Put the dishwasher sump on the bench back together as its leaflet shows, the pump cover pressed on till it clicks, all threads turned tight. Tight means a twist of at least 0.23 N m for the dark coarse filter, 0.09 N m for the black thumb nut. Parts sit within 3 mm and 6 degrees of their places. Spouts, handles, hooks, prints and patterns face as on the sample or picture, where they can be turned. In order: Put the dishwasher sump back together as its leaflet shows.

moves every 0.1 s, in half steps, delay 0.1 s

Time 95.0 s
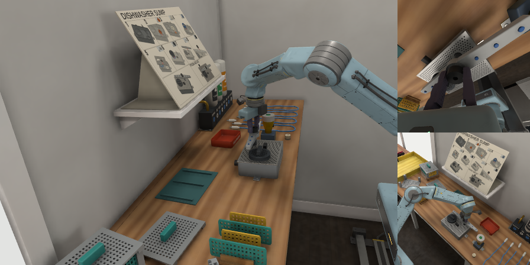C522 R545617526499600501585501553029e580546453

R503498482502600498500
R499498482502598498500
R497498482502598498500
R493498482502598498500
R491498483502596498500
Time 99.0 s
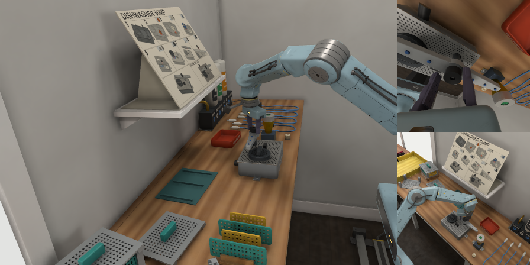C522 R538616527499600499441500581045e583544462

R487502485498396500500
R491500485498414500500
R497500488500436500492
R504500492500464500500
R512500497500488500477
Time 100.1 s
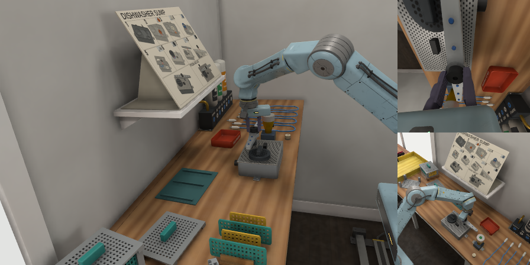C522 R538616523500600499401501512030e586541462

R498500506500550500500
R501500510502576500500
R505500510502598500500
R507500510502606500500
R512500509502606500500
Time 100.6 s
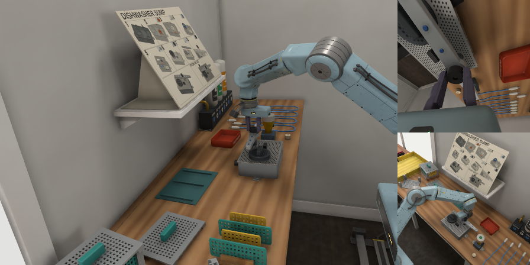C522 R539617525500600498428501569029e584543461

R514500505504606500500
R516500501504606500500
R516500497504606500500
R516500495502608500500
R515500491502606500500
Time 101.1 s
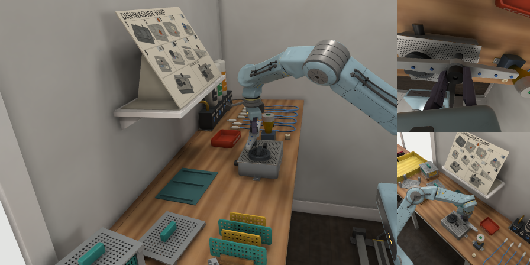C522 R542617527498600500521501598029e581545457

R515500489502604498500
R511500485502604498500
R509500482502602498500e486512467
R507498482502598498500e480518465
R503498482502596498500
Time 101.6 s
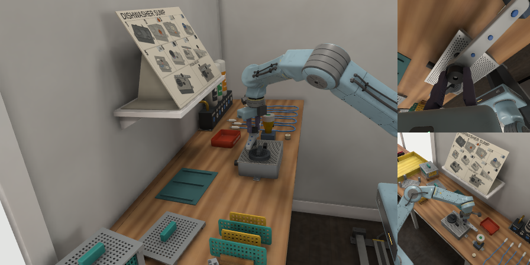C522 R545617525499600501593501536029e578547451

R499498480502596498500
R497498482502594498500
R493498482500594498500
R491498483500592498500
R489498485502592500500
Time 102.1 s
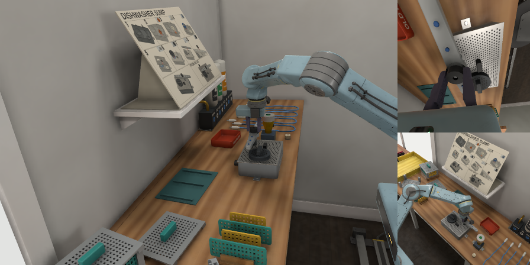C522 R545617522500600501585500448029e576550446

R487498487502592500500
R484498491500590500500
R484498493502584500500
R484498495502576500500
R488498499502566500490
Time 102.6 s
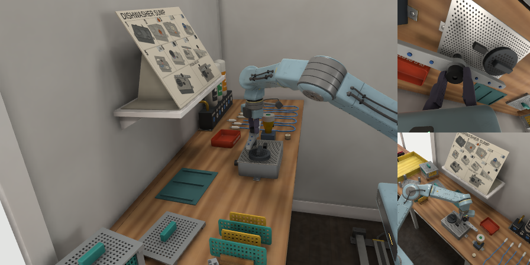C522 R542617520502600500519500402030e574553445

R494498502500552500490
R496498500500530500490
hold
R502500500502506500500
hold
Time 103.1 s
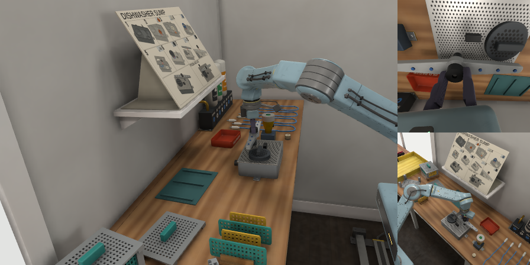C522 R541617520502600500490500400029e573553446

hold
hold
R502500500500504500516
hold
hold
hold
